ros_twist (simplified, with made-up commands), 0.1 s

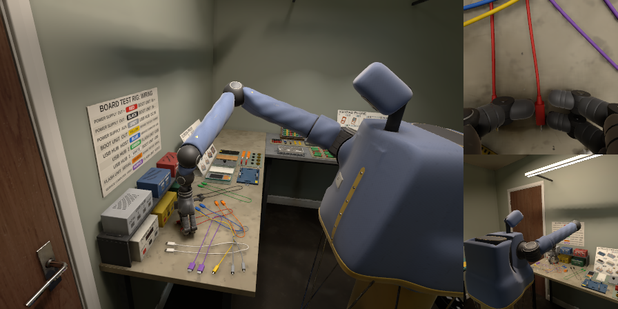R 753 -92 4, 1 1 -100, -51 86 0, 15, tips 0 -19 159, 15 18 161, -15 18 161. Base. Camera 531 771 739, 4 -92 -38, -100 -6 5

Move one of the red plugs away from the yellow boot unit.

twist: {linear: {x: 0.000, y: 0.000, z: 0.000}, angular: {x: 0.00, y: 0.00, z: 0.00}}
gripper: {position: 0.014}
thumb: {thumb_x: 0.000, thumb_y: 0.000, thumb_z: 0.000}
index: {index_x: 0.000, index_y: 0.000, index_z: 0.000}
middle: {middle_x: 0.000, middle_y: 0.000, middle_z: 0.000}
cmd_vel: {linear: {x: 0.000, y: 0.000}, angular: {z: 0.00}}
